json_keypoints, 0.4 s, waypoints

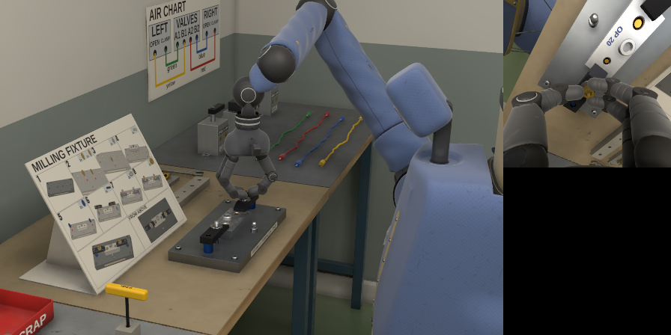R 508 -10 74, 1 2 -100, 90 44 2, 3, tips 0 -16 158, 15 10 159, -15 10 160. Base. Camera 134 1724 766, 19 -92 -33, -98 -21 2
{"arm": {"points": [507.7, -12.2, 193.6, 497.9, -14.7, 73.4, 519.0, -4.4, 73.8], "thumb": [0.0, -16.2, 158.0], "index": [15.2, 9.8, 159.2], "middle": [-15.2, 9.8, 159.9]}, "base": [0.0, 0.0, 0.000]}

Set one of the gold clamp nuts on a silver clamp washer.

{"arm": {"points": [508.0, -11.7, 192.7, 497.3, -14.7, 72.5, 520.3, -3.2, 72.9], "thumb": [0.0, -18.3, 158.2], "index": [15.2, 11.9, 159.4], "middle": [-15.2, 11.8, 159.9]}}
